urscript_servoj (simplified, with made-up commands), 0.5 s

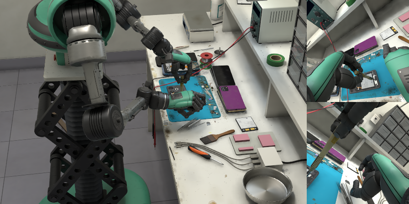R joints 8 40 -67 108 119 61 -79, 399 -95 817, 62 1 -79, 79 2 62, 16, tips 17 25 106, 17 68 107, 6 44 74, -10 41 66, -21 39 60. L joints 34 21 -73 118 -3 -106 85, 352 5 893, 2 4 -100, -96 -26 -3, 4, tips 15 -39 124, 23 -58 125, 6 -58 125, -10 -43 56, -22 -42 51. Torso joints 342. Base. Camera 75 -1509 1888, 9 81 -58, 99 -12 -1
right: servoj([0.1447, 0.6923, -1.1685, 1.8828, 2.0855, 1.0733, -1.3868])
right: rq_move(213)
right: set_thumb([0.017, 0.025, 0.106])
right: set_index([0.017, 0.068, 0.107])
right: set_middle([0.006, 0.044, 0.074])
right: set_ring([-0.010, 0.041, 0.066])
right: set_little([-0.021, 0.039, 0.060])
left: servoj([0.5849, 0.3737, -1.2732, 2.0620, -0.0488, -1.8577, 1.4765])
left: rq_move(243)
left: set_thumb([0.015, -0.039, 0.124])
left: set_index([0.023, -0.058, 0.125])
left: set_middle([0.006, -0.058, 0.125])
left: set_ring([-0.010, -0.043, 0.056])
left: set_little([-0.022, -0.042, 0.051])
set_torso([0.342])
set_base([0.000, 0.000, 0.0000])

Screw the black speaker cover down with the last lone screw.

right: set_thumb([0.017, 0.025, 0.107])
right: set_index([0.017, 0.068, 0.108])
left: servoj([0.5845, 0.3738, -1.2735, 2.0612, -0.0491, -1.8566, 1.4769])
left: rq_move(255)
left: set_thumb([0.016, -0.049, 0.120])
left: set_index([0.022, -0.052, 0.123])
left: set_middle([0.006, -0.053, 0.122])
left: set_ring([-0.011, -0.042, 0.057])
left: set_little([-0.021, -0.041, 0.051])
set_base([0.000, 0.000, 0.0001])
